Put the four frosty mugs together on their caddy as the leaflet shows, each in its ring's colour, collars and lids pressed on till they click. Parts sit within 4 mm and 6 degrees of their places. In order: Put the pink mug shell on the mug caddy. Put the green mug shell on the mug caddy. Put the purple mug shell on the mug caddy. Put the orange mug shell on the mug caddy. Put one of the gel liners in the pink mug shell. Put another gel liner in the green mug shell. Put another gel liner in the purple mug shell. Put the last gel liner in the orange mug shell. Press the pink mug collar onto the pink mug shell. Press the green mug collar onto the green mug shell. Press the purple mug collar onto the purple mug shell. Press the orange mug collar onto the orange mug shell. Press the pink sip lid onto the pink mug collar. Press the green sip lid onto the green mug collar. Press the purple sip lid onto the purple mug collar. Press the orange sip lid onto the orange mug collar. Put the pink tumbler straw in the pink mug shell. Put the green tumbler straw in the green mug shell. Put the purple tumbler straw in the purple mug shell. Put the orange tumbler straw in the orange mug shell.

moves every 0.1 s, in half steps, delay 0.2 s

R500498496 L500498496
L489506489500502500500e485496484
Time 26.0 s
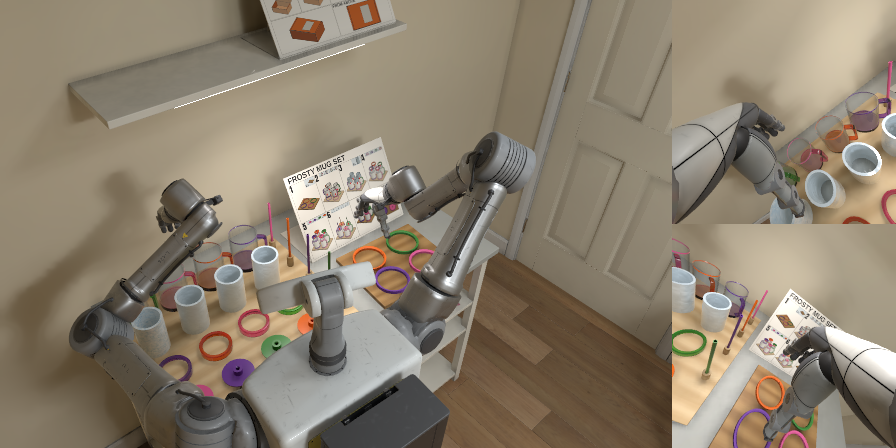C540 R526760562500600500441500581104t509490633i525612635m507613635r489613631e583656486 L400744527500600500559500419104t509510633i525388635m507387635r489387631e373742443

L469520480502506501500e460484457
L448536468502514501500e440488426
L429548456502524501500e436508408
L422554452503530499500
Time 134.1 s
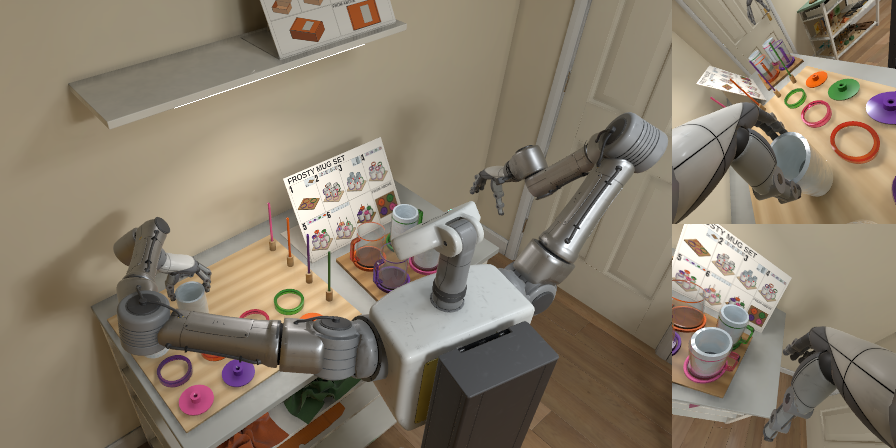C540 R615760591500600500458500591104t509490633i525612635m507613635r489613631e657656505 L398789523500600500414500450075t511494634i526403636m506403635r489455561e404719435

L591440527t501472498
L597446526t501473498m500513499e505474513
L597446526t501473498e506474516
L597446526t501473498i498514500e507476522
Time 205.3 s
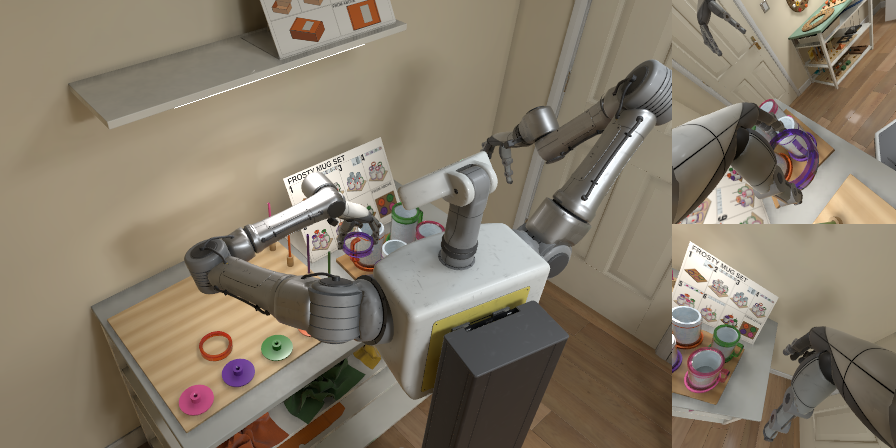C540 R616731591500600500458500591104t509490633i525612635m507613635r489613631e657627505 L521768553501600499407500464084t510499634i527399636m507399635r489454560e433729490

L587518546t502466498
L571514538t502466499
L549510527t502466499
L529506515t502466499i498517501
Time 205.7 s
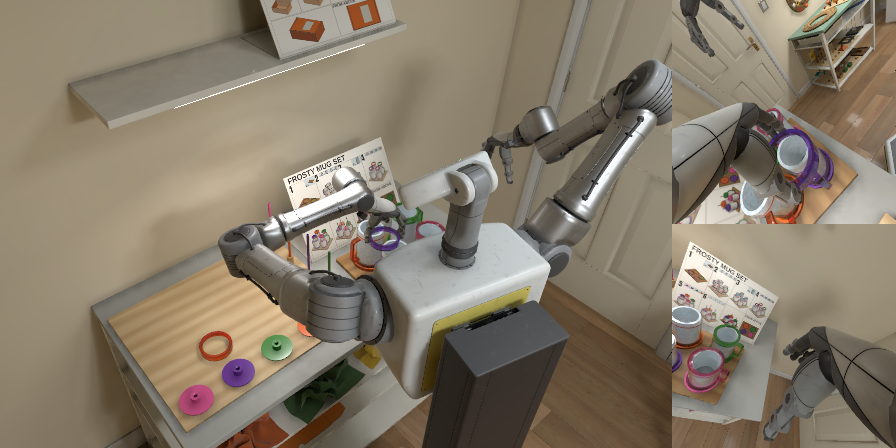C540 R616731591500600500458500591104t509490633i525612635m507613635r489613631e657627505 L538772562501600498406500465084t510499634i526399636m507399635r489454560e446730500

L513502506503500500500t502466499
L504500501t502466499
L501498498503500500500t501466499
Lt501466499
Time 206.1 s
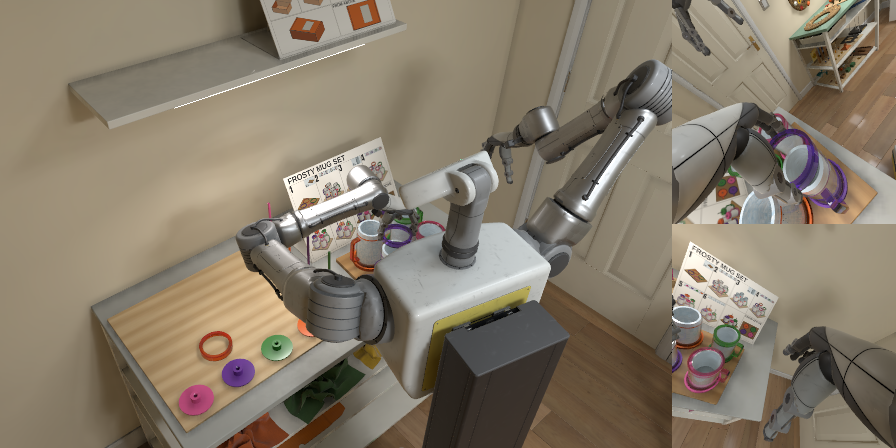C540 R616731591500600500458500591104t509490633i525612635m507613635r489613631e657627505 L546773567501600499406500465084t510500634i526399636m507399635r489454560e453731505

Lt501466499
Lt501466499
Lt501466499
Lt501466499
L496498495t501466499
Lt501466499
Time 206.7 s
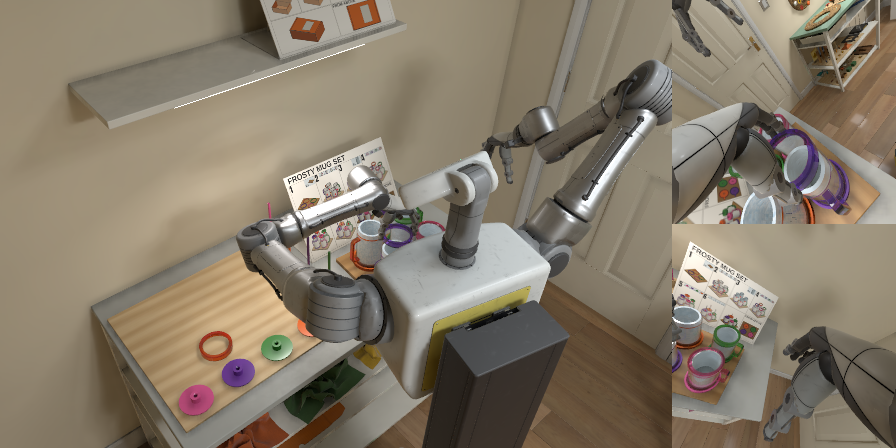C540 R616731591500600500458500591104t509490633i525612635m507613635r489613631e657627505 L546773567501600500406501465084t510500634i526399636m507399635r489454560e454731505

L496498495t501466499
Lt501466498
Lt501466498
Lt501466499
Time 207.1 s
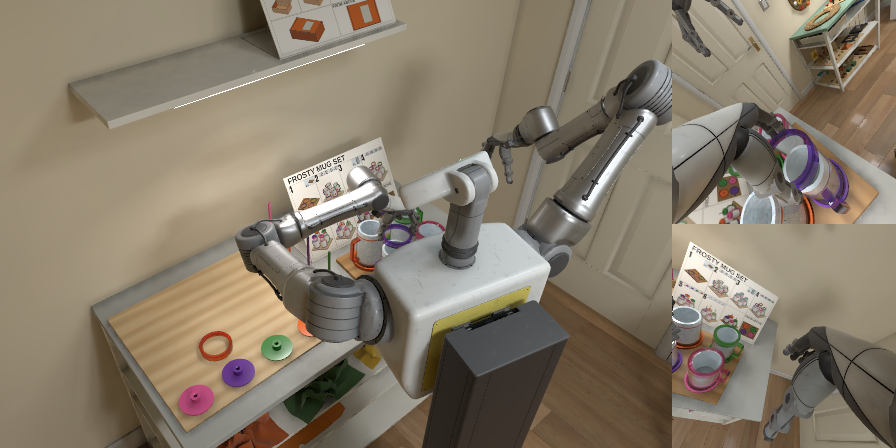C540 R616731591500600500458500591104t509490633i525612635m507613635r489613631e657627505 L546773566501600500406501465084t510500634i526399636m507399635r489454560e453731504

Lt501466499
Lt501467499
Lt501466499
Lt501466499
Lt501466499
Lt501466498
L498500499t501466498
L498516499t501466498
L500536497t501467499
L500542497t501467499
L500540497t501467499
L500530497t501467499
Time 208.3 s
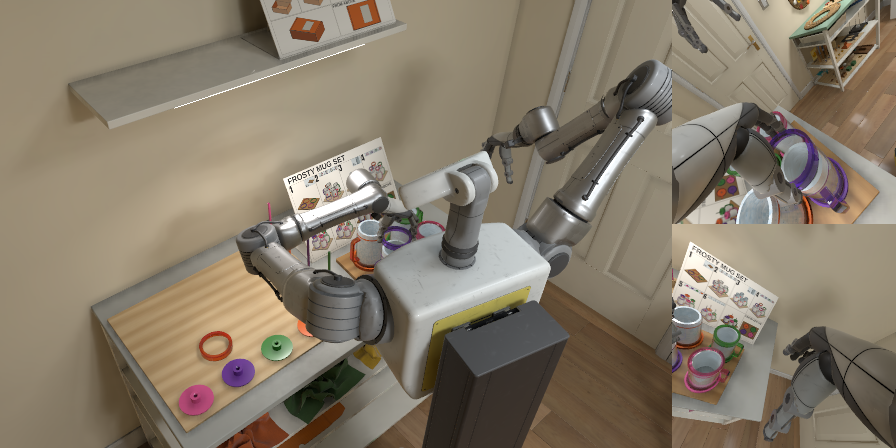C540 R616731591500600500458500591104t509490633i525612635m507613635r489613631e657627505 L546777567501600500406501465084t510499634i526399636m507399635r489454560e454733504

L500522497t501467499
L498520496t501466499
L498520496t500466499
L500518497t500467499
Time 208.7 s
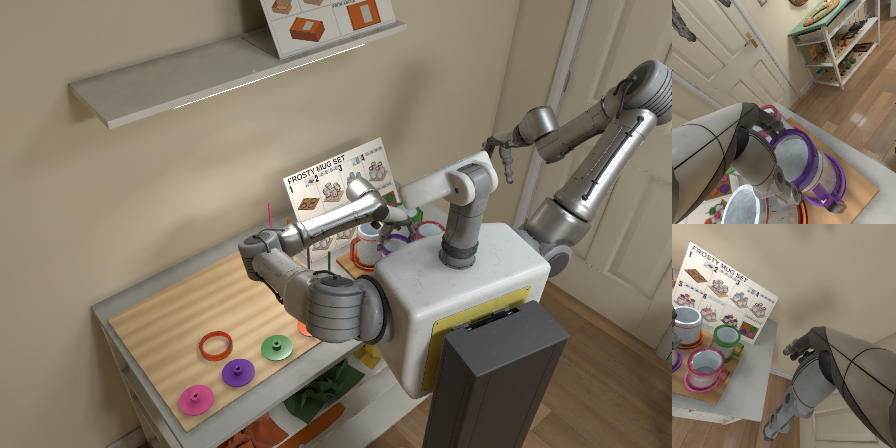C540 R616731591500600500458500591104t509490633i525612635m507613635r489613631e657627505 L546784567501600500406501465084t510499634i526399636m507399635r489454560e455737503

L500518497t500467498
L498514496t500466498
L497512498t500466498
Lt500466498
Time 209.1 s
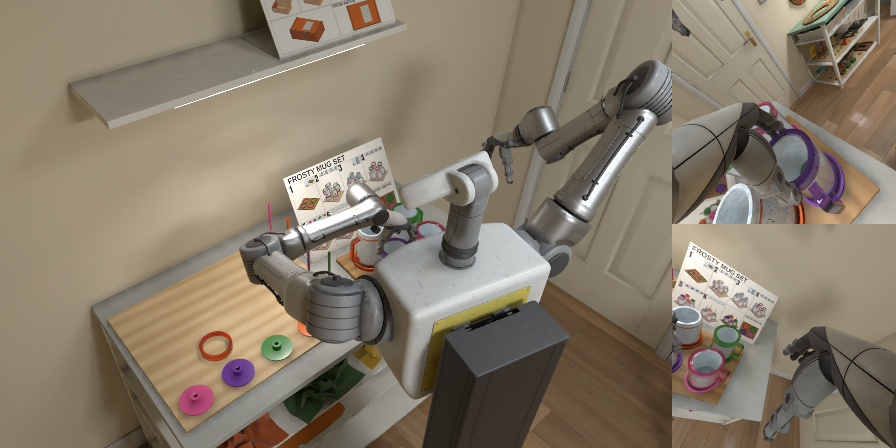C540 R616731591500600500458500591104t509490633i525612635m507613635r489613631e657627505 L546788567501600501406502465084t510500634i526399636m507399635r489454560e455740502

Lt500466498
Lt500466498
L497504498t500466498
L497496498t500471500i499515501m500514500
L497494498t500488501i499506501m500506500
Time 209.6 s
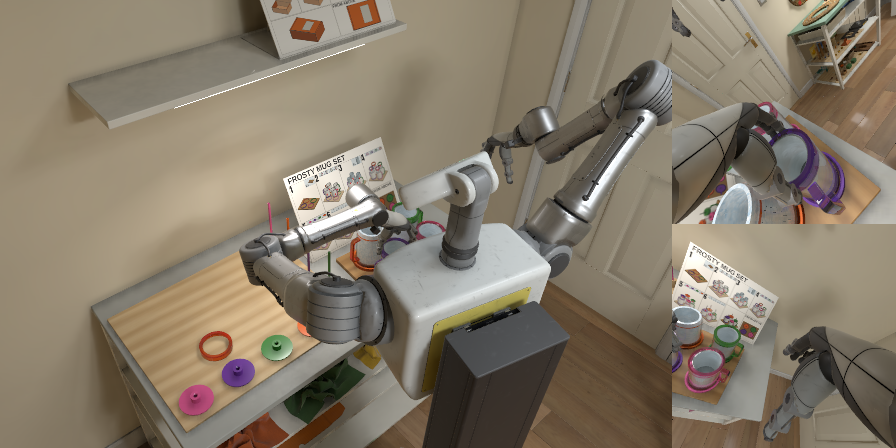C540 R616731591500600500458500591104t509490633i525612635m507613635r489613631e657627505 L546788567502600501406502465084t510500634i526399636m507399635r489454560e455740502

L498494496t500501500i499500500m500501500
Li499499500m500499500
Li500499500
Lt500500501i500499500m500499500
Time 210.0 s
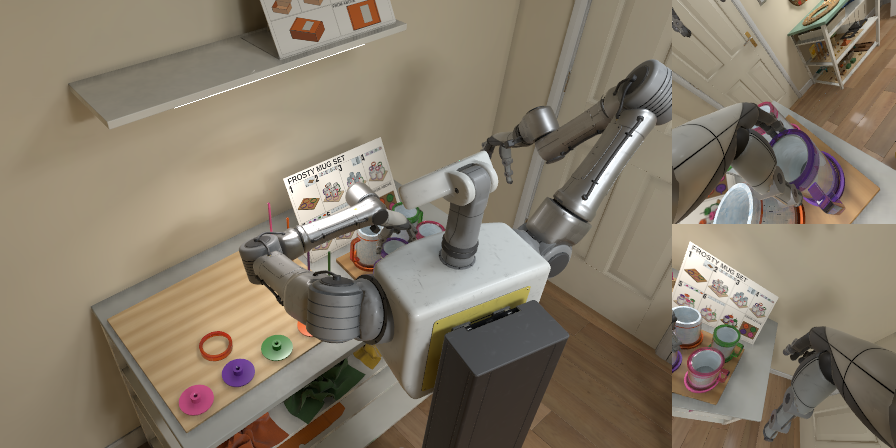C540 R616731591500600500458500591104t509490633i525612635m507613635r489613631e657627505 L545788567501600500406501465088t510502634i526398636m507398635r489454560e455739502

Lt500502500i500498500m500498500
Lt499505500i500495500m500494500r500501502
Lm500494500r500501506
Lt500502500m500496500r500503507
